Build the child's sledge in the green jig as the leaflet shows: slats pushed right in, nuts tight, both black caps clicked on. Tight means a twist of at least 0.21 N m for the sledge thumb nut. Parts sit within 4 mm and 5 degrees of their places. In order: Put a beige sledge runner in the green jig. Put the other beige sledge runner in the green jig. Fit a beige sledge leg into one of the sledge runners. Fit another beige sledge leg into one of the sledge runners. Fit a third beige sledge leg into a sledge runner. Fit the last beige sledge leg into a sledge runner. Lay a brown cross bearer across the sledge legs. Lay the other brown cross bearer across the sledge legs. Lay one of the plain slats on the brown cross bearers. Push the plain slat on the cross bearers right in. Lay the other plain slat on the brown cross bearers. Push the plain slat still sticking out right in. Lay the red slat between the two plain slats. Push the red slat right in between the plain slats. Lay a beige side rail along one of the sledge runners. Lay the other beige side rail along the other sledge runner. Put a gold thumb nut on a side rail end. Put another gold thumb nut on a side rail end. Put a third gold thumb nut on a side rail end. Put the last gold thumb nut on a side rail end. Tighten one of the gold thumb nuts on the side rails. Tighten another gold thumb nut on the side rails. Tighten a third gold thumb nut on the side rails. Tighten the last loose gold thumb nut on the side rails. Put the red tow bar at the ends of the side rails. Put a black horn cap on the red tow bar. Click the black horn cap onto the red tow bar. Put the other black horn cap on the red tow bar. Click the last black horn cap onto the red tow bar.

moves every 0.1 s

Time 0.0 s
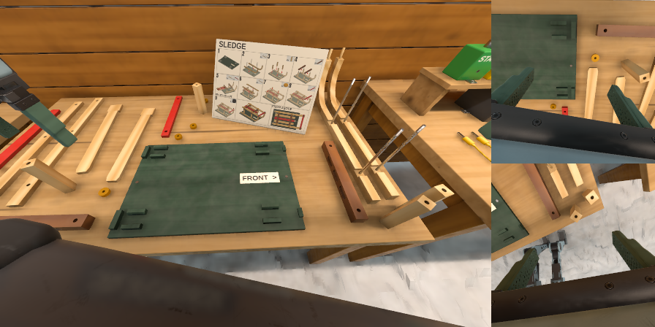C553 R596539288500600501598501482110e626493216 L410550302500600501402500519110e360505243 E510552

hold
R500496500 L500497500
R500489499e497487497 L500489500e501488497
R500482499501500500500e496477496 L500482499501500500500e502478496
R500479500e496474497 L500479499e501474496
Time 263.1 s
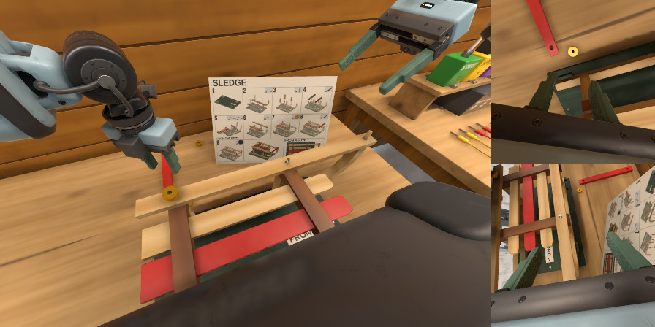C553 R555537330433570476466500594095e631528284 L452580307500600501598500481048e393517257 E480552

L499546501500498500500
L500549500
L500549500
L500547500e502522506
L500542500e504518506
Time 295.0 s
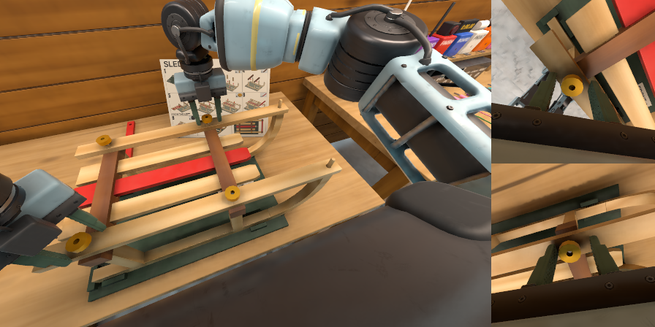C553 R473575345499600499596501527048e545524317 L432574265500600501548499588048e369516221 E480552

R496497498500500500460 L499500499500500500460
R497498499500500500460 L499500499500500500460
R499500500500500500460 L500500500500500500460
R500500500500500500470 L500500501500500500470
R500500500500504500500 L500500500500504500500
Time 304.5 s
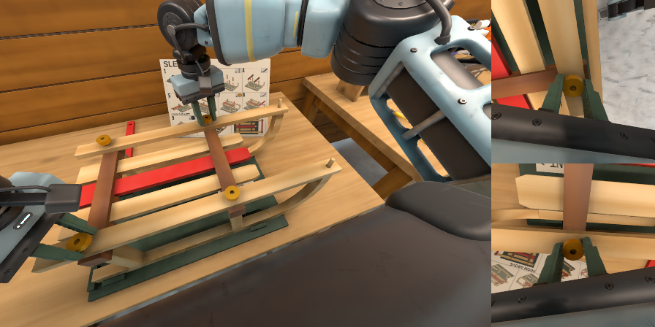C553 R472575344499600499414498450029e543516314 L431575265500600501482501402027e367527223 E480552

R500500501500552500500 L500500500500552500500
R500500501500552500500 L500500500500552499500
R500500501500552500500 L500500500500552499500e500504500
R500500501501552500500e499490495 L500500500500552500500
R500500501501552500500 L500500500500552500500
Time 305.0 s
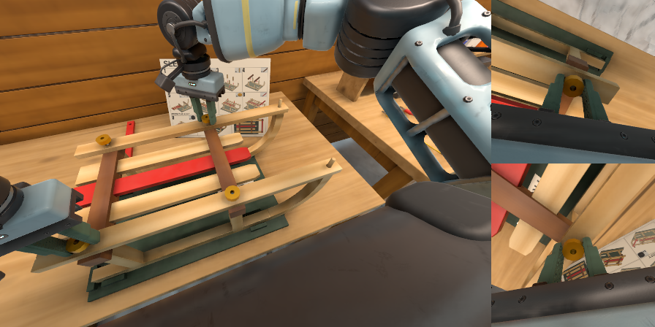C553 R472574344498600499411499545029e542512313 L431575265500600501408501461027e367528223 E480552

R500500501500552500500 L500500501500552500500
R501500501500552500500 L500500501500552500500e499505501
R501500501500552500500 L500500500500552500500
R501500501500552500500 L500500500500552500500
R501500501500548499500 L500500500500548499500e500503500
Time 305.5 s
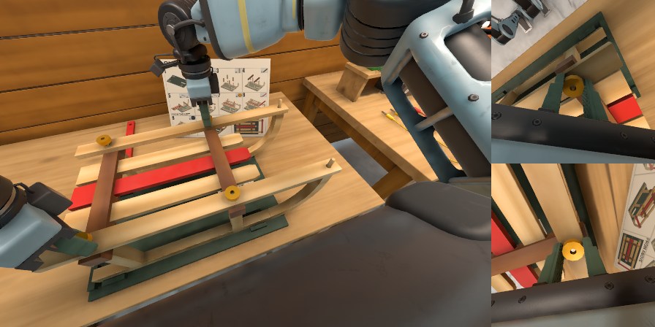C553 R472575345498600499479501598029e541508311 L431575265500600501412500548027e367532225 E480552

R501500500500529499500 L500500500500529500500
R501500500500511500500 L500500500500511500500
R501500501500502500500
hold
R501500500500499500513 L500500500500499500515
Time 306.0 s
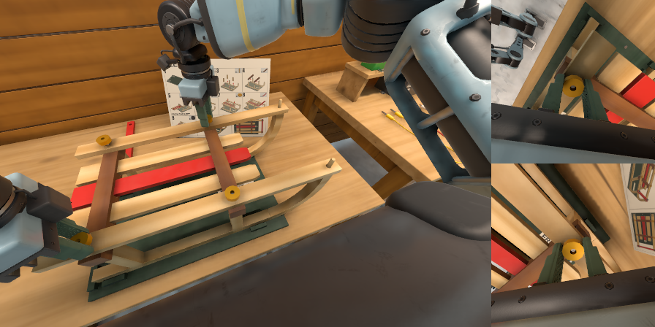C553 R472575345498600499516501599029e540507310 L431575265500600501435500576027e367532225 E480552

hold
hold
hold
R499500500500496500500 L500500500500497500500
R500500500500478500500 L500500500500478500500
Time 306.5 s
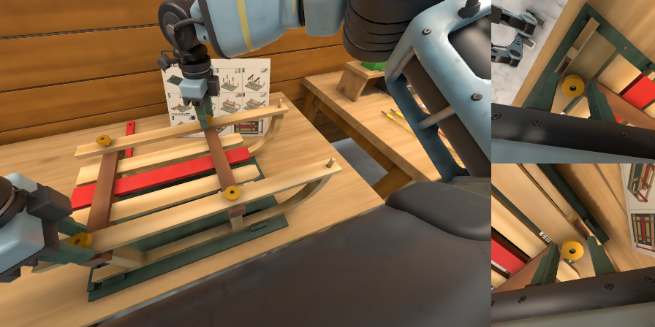C553 R472575345498600499513501599042e540507310 L431575265500600501433499575042e366532224 E480552

R500501500500459500500 L500500500500458500500
R500500500500450500500e502505503 L500500500500450500500e500494498
R500500500500448500500 L500500500500448500500
R500500500500448500500 L500499500500448500500
R500501500500448500500 L500500500500448500500e500495498
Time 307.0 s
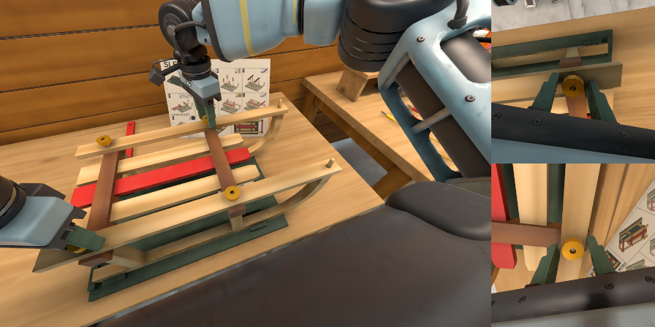C553 R472575345498600499438500578042e541511312 L431575265500600501400500503042e366530224 E480552

R500500501500449500500 L500500501500449500500
R500500500501448500500 L500500500500448500500e499494497
R500499500501448501500 L500499500500448500500
R500500499500448500500 L500500500500448500500
R500501500500448499500 L500501500500448500500e500496498
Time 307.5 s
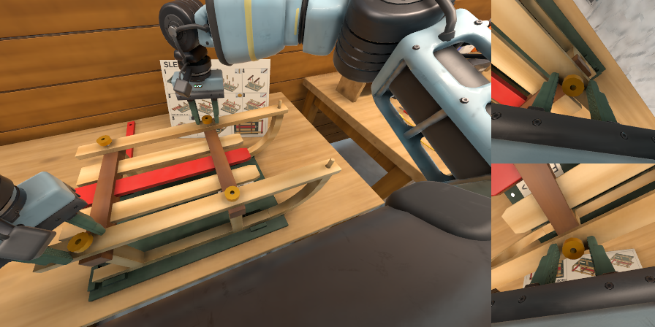C553 R472575345498600499402498481042e543515314 L431575265500600501451501413042e367528223 E480552

R500500501500449500500 L500500500500448500500
R500499500500448500500 L500499500500448500500e501492498
R500499500500448500500 L501499500500448500500
R500501500500448500500 L500500500500449500500
R500501500500449500500e501503501 L500501500500449500500e500495498
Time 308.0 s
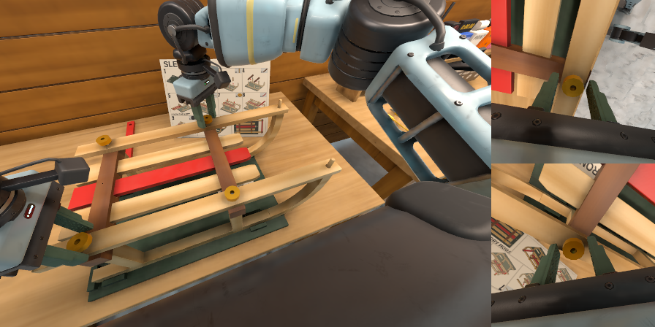C553 R472575345499600499462499407042e544519315 L431575265500600501546501411042e367524222 E480552

R500499500500448500500 L500500500500448500500
R500499500500448500500 L500499500500448500500
R500500500500448500500 L500500500500448500500e501494498
R500501500500448500500 L500500500500448500500
R500500500500448500500 L500500500500448500500
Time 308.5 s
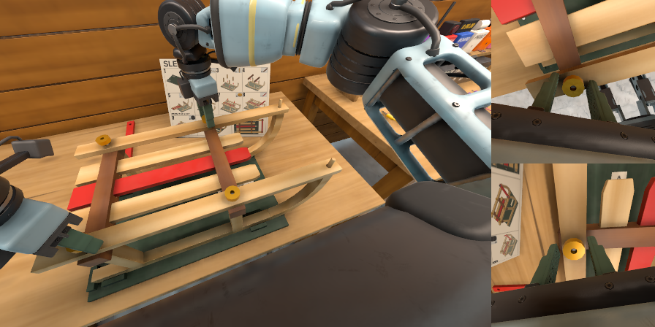C553 R472574345498600499557501418042e544521316 L431574265501600501599500490042e367521221 E480552

R500499500500448500500 L500500500500448500500e502493499
R500500500500448500500 L500500500500448500500
R500500500500448500500 L500500500499448500500
R500501500500449499500 L500500500499448500500e502493499
R500500500500449500500 L500500500500449500500
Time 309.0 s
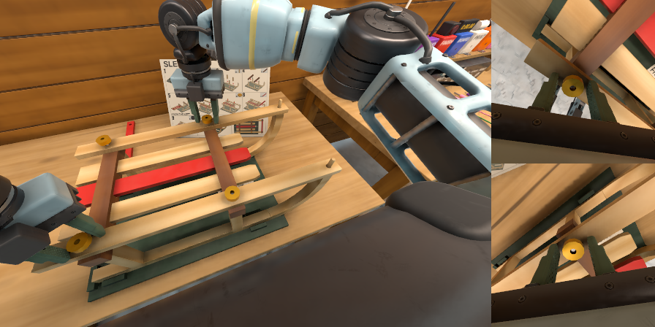C553 R472574345498600499600502503042e544524317 L431575265501600501562499578042e368518220 E480552

R500500500500448500500e501501500 L500499500500449500500
R500500500500452500500 L500499500500452500500
R499500500500470500500 L500500500500470500500
R500500500500490500500 L500501500500490500500
hold
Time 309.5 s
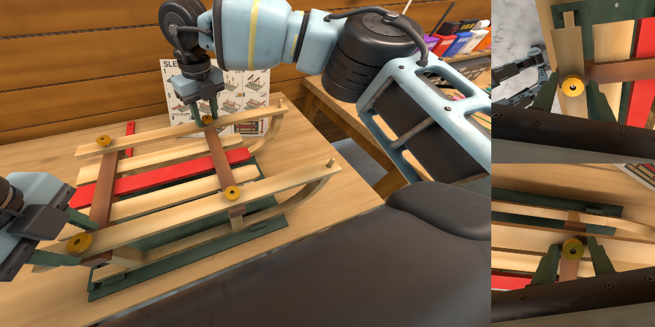C553 R472575345498600499577502564042e544525317 L431575265501600501501499600042e368516220 E480552

R500500500500500500460 L500500500500500500460
R500500500500500500460 L500500500500500500460
R500500500500501500463 L500500500500500500467
hold
R500500500500504500500 L500500500500504500500
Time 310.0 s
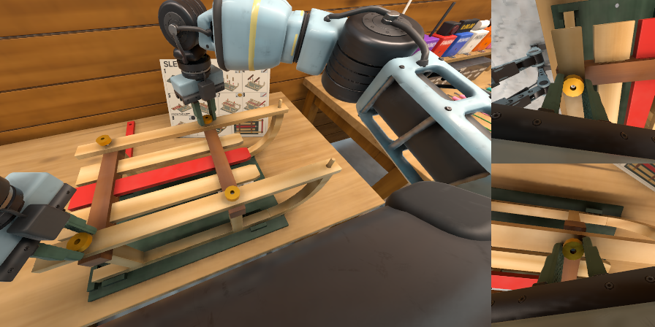C553 R472574345498600499577502564029e544525317 L431575265501600501501499600027e368516220 E480552

R500500500500522500500 L500500500500522500500e500500500
R500500500500541500500 L500500500500542500500
R500500500500550500500 L500500500500550500500
R500500500500552500500 L500500500500551500500e499506502
R500500500500552500500 L500500500500552500500
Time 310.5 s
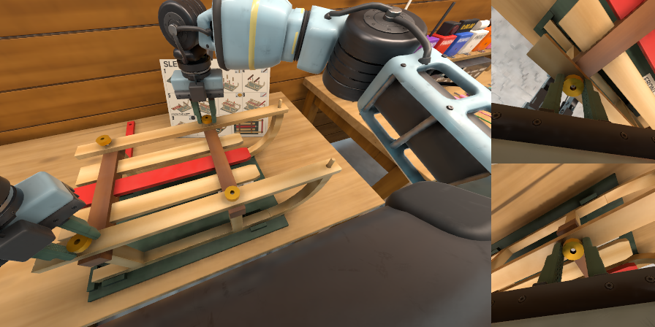C553 R472574345498600499600502497029e544524317 L431575265501600501567499574027e368518220 E480552

R500500500500552500500e499493498 L500500500500553500500e499505502
R500500500500552500500 L500500501500552500500
R500500500500552500500 L500500500501552500500e500503501
R500500500500552500500 L500500500501552500500
R499500500500552500500 L500500501500552500500
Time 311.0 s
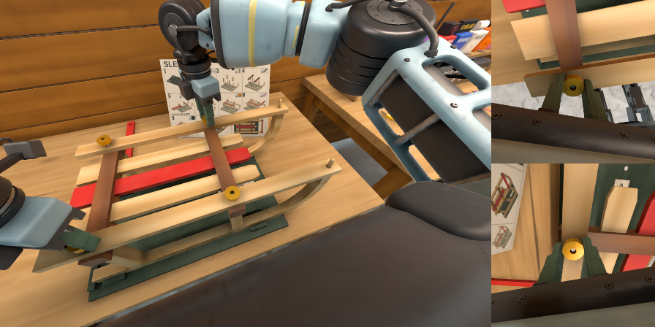C553 R472575345499600499560500420029e544521316 L431575265500600501600500494027e367521221 E480552

R499500500500552500500 L500500501500552500500
R499500500500551500500 L500500500501552499500e500505500
R499500500500552500500e499492497 L500500500501552499500
R499500500500552500500 L500500500500552500500
R500500500500552500500 L500500500500552500500
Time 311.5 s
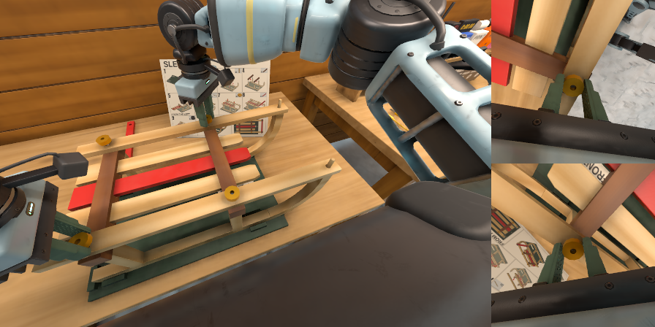C553 R472575345499600499457498410029e543518315 L431575265500600501541501409027e367524222 E480552

R500500500500552500500 L500500500500552499500e500505501
R500500501500552500500 L500500500500552500500
R500500501500552500500 L500500500500552500500
R500500501501552500500 L500500500500552499500e500503500
R500500501501552500500e499490496 L500500500500552500500
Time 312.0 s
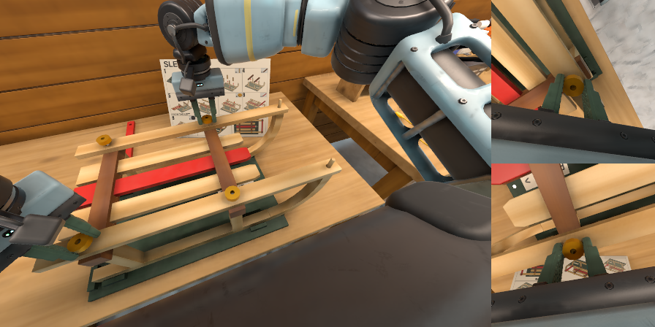C553 R472575345499600499401499487029e543515314 L431575265500600501445501416027e367527223 E480552

R500500500500552500500 L500500500500552500500
R500500501500552500500 L500500500500552500500
R500500501500552500500 L500500500500552499500
R500500501500552500500 L500500500500551499500e500504500
R501500500501552500500 L500500500500552500500
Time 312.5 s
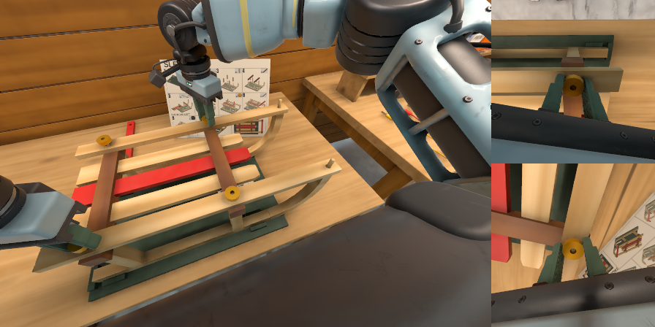C553 R472575345498600499435500576029e541511312 L431575265500600501400500500027e366530224 E480552

R501500500501552500500e496489495 L500500500500552500500
R501500501500552500500 L500500500500552500500
R501500501500548500500 L500500500500548500500e500503501
R501500501500530500500 L500500500500530500500
hold
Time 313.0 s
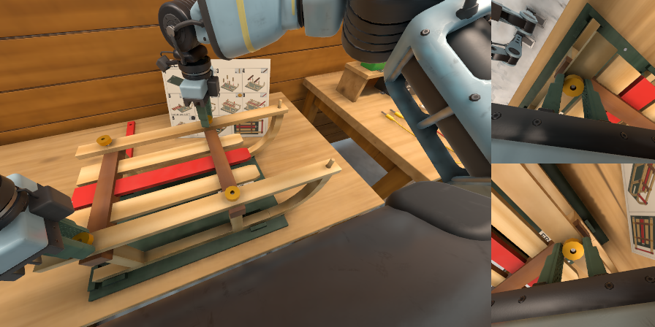C553 R472575345498600499514501599029e540507310 L431575265500600501434499575027e367533225 E480552

hold
hold
R501500500500500499513 L500500500500500500515
hold
R501500500500499500500
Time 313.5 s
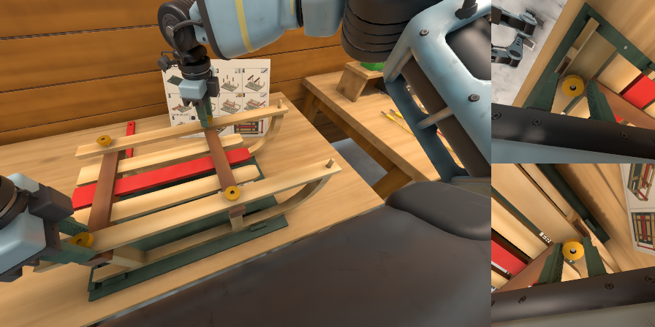C553 R472575345498600499516501599029e540507310 L431575265500600501435499576042e367533225 E480552

hold
hold
R500500500
R499500500500488500500 L500500500500488500500
R499500500500467500500 L500500500500467500500
